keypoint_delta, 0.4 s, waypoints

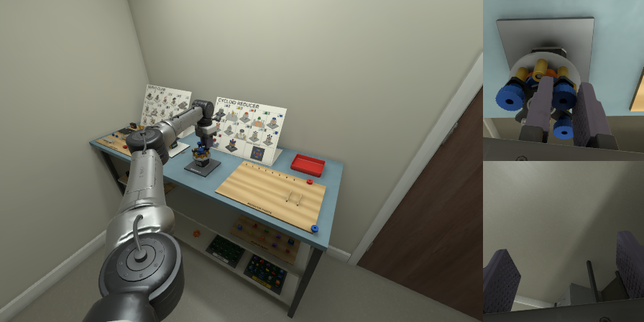R 261 289 -490, 0 100 0, 10 0 -99, 94. L -167 449 789, 0 100 0, 75 0 -66, 22. Base. Head 84 35. Camera 581, 0 57 82, 100 0 0

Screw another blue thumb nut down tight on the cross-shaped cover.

L500499500464500495534500505 B500500500 E499500
